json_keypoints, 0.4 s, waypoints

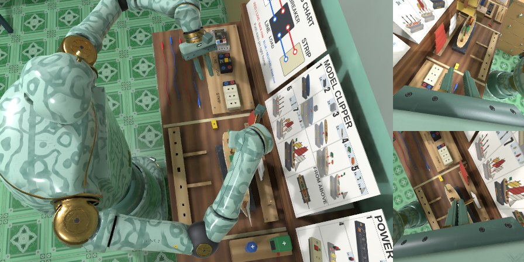R 540 -48 271, 9 36 -93, 97 -23 0, 3. L 457 215 237, 17 -64 -75, -97 -25 -1, 24. Base. Camera 372 -375 1225, 2 37 -93, 99 -14 -3
{"right": {"points": [529.3, -92.1, 382.6, 528.8, -45.8, 271.2, 551.2, -51.0, 271.3]}, "left": {"points": [436.7, 291.9, 326.6, 436.3, 209.3, 236.9, 478.7, 220.3, 237.2]}, "base": [0.0, 0.0, 0.000]}

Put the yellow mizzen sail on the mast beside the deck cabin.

{"right": {"points": [527.8, -81.5, 363.2, 524.3, -35.7, 251.9, 544.4, -38.5, 252.0]}, "left": {"points": [436.6, 292.1, 326.5, 436.1, 209.4, 236.8, 478.6, 220.4, 237.1]}, "base": [0.1, -0.2, 0.000]}
